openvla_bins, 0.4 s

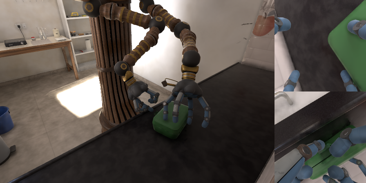R 80 100 854, 59 80 11, 65 -38 -66, 15, tips 0 0 179, 34 0 132, 0 34 132, -34 0 132. L 202 124 655, -17 98 -14, -80 -5 60, 150, tips 0 83 179, 87 0 179, 0 -87 179, -87 0 179. Camera 560, -2 -86 -51

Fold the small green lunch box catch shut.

143 136 119 126 129 127 19 128 128 128 128 128 128 128 128 128 128 128 128 126 128 129 128 128 128 214 128 131 128 128 128 128 128 128 128 128 128 128
